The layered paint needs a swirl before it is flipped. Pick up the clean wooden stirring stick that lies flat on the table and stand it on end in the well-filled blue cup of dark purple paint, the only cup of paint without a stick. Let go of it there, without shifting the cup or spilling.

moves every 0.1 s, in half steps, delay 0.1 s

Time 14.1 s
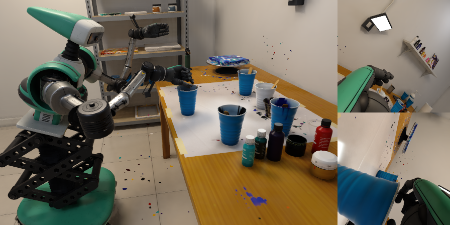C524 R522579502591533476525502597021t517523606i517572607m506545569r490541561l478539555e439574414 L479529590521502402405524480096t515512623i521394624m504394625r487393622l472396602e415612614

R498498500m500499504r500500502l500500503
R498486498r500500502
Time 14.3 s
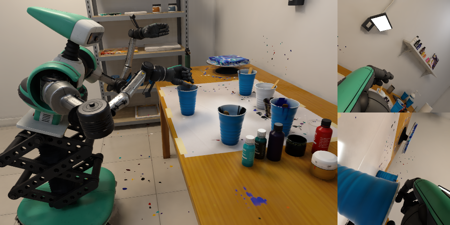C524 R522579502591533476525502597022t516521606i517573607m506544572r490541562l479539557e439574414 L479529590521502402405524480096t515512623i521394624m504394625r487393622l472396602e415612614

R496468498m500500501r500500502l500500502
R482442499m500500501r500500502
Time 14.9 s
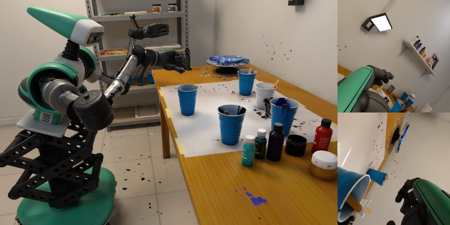C524 R512560502592532476525501597023t516521606i517573607m506543574r490541565l478539560e439567414 L479529590521502402405525480096t515512623i521394624m504394625r487393622l472396602e415612614

R414442498
R432460499
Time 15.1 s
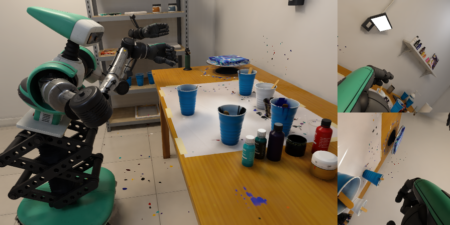C524 R503553502592532476525501597023t516521606i517573607m506543574r490540566l478539560e438564413 L479529590521502402405524480096t515512623i521394624m504394625r487393622l472396602e415612614

R456476498498502500500
R478490499
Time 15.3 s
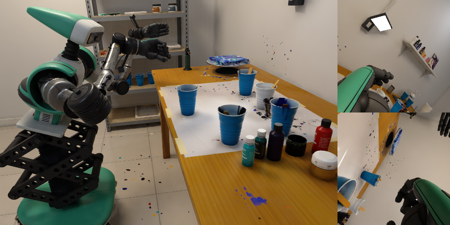C524 R496549502592532476525501597023t516521606i517573607m506543574r490540566l478539560e438562412 L479529590521502402405525480096t515512623i521394624m504394625r487393622l472396602e415612614

hold
hold
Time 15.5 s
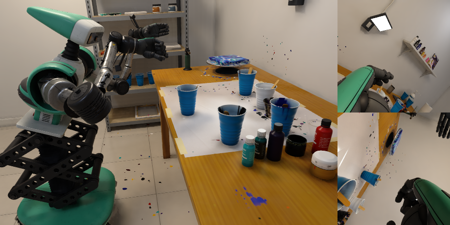C524 R494549502591532476525502597023t516521606i517573607m506543574r490540566l478539560e438561413 L479529590521502402405524480096t515512623i521394624m504394625r487393622l472396602e415612614

R500498500
hold
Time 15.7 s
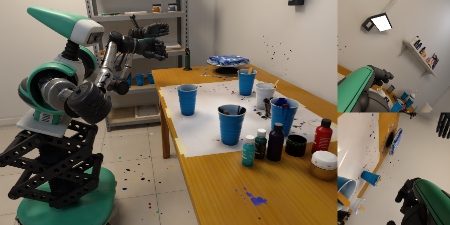C524 R494549502591532475525502597023t516521606i517573607m506543574r490540566l478539560e438561413 L479529590521502402405524480096t515512623i521394624m504394625r487393622l472396602e415612614

hold
hold
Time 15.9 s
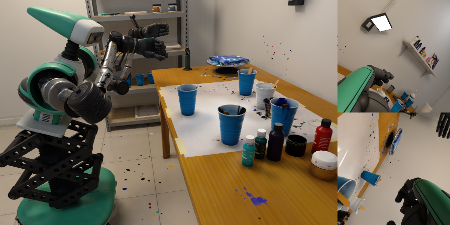C524 R494549502591532475525502597023t516521606i517573607m506543574r490540566l478539560e438561413 L479529590521502402405524480096t515512623i521394624m504394625r487393622l472396602e415612614

hold
hold
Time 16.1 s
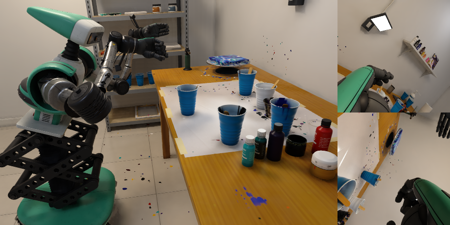C524 R494549502591532475525502597023t516521606i517573607m506543574r490540566l478539560e438561413 L479529590521502402405524480096t515512623i521394624m504394625r487393622l472396602e415612614

hold
hold
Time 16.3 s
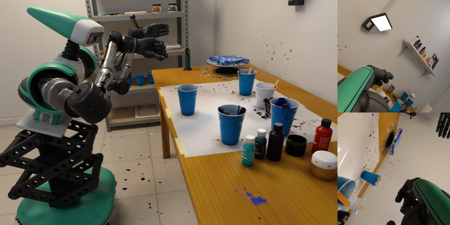C524 R494549502591532475525502597023t516521606i517573607m506543574r490540566l478539560e438561413 L479529590521502402405524480096t515512623i521394624m504394625r487393622l472396602e415612614

hold
hold
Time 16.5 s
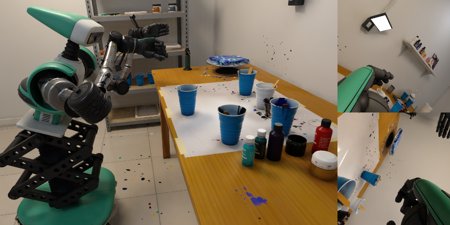C524 R494549502591532475525502597023t516521606i517573607m506543574r490540566l478539560e438561413 L479529590521502402405524480096t515512623i521394624m504394625r487393622l472396602e415612614

hold
hold
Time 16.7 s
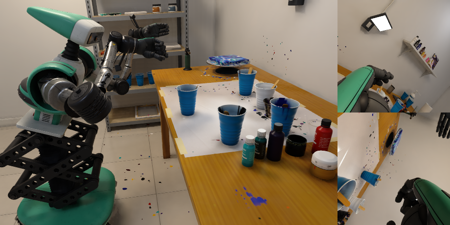C524 R494549502591532475525502597023t516521606i517573607m506543574r490540566l478539560e438561413 L479529590521502402405524480096t515512623i521394624m504394625r487393622l472396602e415612614

hold
hold
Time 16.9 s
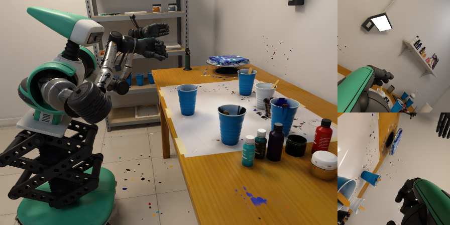C524 R494549502591532475525502597023t516521606i517573607m506543574r490540566l478539560e438561413 L479529590521502402405524480096t515512623i521394624m504394625r487393622l472396602e415612614

done
